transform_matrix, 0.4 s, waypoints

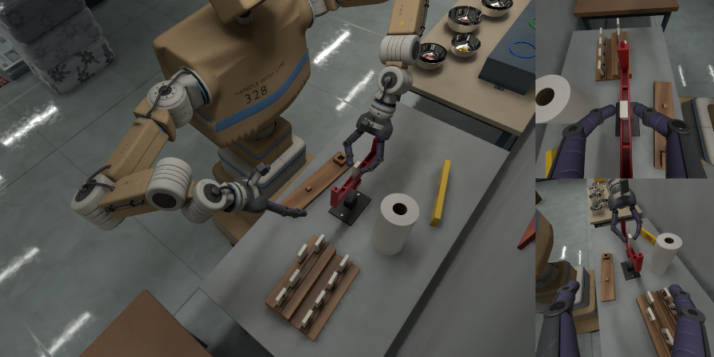R 370 -242 971, 12 75 -65, 97 -22 -9, 126, tips 0 -74 146, 0 74 147. L 428 -16 876, 7 -61 -79, -100 -8 -2, 24, tips 0 21 145, 0 -20 146. Base. Camera 708 -543 1706, -44 34 -83, 72 69 -10
right matrix: 0.211 0.971 0.116 0.370 0.617 -0.225 0.754 -0.242 0.758 -0.088 -0.646 0.971; gripper: 0.126; thumb: 0.000 -0.074 0.146; index: 0.000 0.074 0.147
left matrix: 0.051 -0.997 0.066 0.428 -0.792 -0.080 -0.606 -0.016 0.609 -0.021 -0.793 0.876; gripper: 0.024; thumb: 0.000 0.021 0.145; index: 0.000 -0.020 0.146
base: 0.000 0.000 0.000

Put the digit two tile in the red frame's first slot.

right matrix: 0.211 0.971 0.116 0.369 0.618 -0.224 0.754 -0.242 0.758 -0.087 -0.647 0.971
left matrix: 0.150 -0.979 0.137 0.425 -0.770 -0.203 -0.605 0.035 0.620 -0.014 -0.784 0.936; gripper: 0.028; thumb: 0.000 0.023 0.146; index: 0.000 -0.022 0.147
